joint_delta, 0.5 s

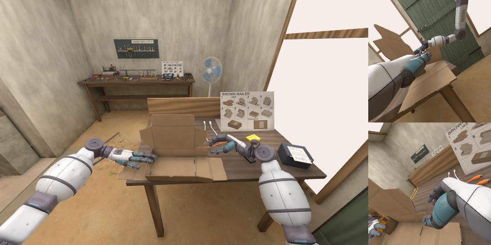R joints 46 20 0 95 75 -61 24, 786 -162 910, 2 93 -37, 100 -1 3, 45, tips 21 25 153, 30 91 154, 6 91 154. L joints 61 39 -26 72 112 -86 -86, 725 260 801, 1 -50 -87, 4 86 -50, 35, tips 73 -128 92, 38 -177 120, 6 -190 126. Torso joints 436. Base. Head 0 31. Camera 224 -1 1413, 85 0 -52, 0 -100 0

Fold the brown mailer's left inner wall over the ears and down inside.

R496458467504448527513500t500500500i500501500m500499500 L505501491499487504514485t499500500i499500500m497509509 B500500500
